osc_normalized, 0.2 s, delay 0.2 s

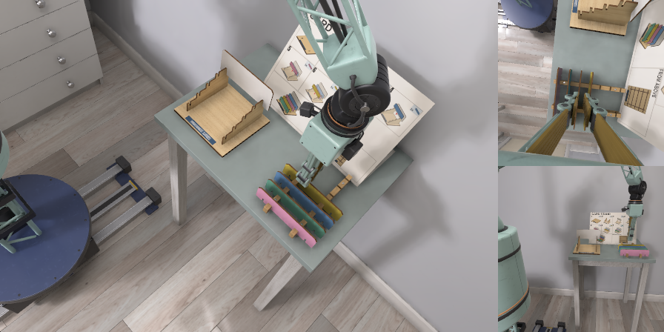R 603 -681 122, 0 2 -100, 100 -1 0, 14. Base. Camera 86 -821 947, 44 26 -86, 69 -71 14

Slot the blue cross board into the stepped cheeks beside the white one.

[-0.006, -0.014, -0.042, 0.000, 0.000, 0.000, 0.84, 0.000, 0.000, 0.000]
